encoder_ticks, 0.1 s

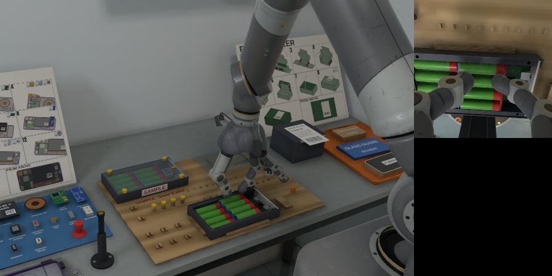R joints -26 34 -31 117 20 43 51, 537 8 70, 0 3 -100, 3 -100 -3, 21, tips 0 -24 176, 30 122 159, 0 21 178, -30 125 157. Torso joints 756. Camera -261 594 720, 75 -47 -47, -49 -87 7
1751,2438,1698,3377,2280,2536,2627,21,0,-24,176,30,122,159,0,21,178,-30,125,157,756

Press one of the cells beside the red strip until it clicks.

1755,2446,1701,3369,2284,2536,2625,12,0,-18,174,30,124,158,0,13,175,-30,123,158,756
